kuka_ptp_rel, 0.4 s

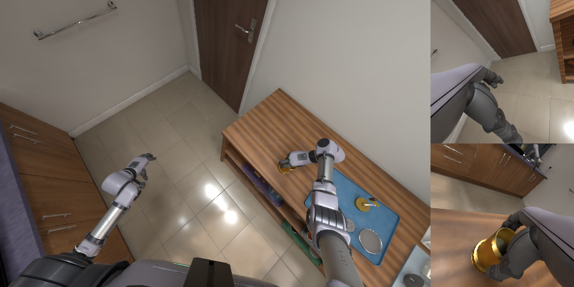R joints 25 23 59 56 -99 -108, 460 -382 74, 1 0 -100, -14 99 0, 70, tips 15 4 125, 24 89 125, 5 89 125, -11 40 66, -27 38 59. L joints -35 33 121 13 -46 23, 315 383 117, 0 0 -100, -100 0 0, 96, tips 15 12 123, 26 -105 124, 5 -106 125, -16 -106 122, -40 -102 103. Torso joints 580. Base. Camera 215 9 888, 36 6 -93, 16 -99 0

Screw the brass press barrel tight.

R: PTP_REL {A1 11.69, A2 -6.14, A3 -19.41, A4 -19.32, A5 -7.12, A6 -31.24}
R: GRIP(70.4)
L: PTP_REL {A1 -0.03, A2 -0.13, A3 0.03, A4 -0.04, A5 -0.03, A6 -0.07}
